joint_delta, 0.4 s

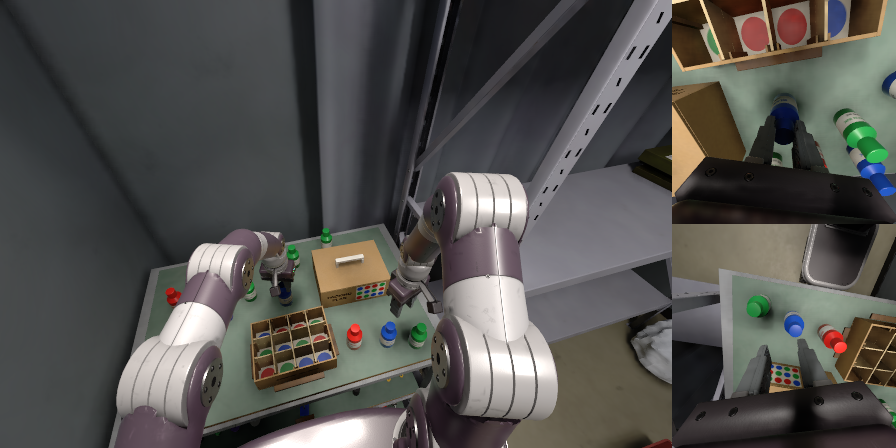R joints 18 13 35 108 0 24 -39, 366 -290 201, 0 0 -100, -36 93 0, 38. L joints -19 63 14 59 0 39 0, 574 12 107, 9 -3 -100, 32 95 0, 26. Torso joints 798. Base. Camera 23 -22 879, 70 -18 -69, -25 -97 0

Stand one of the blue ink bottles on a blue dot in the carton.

L499479501513499507501495 B500500500
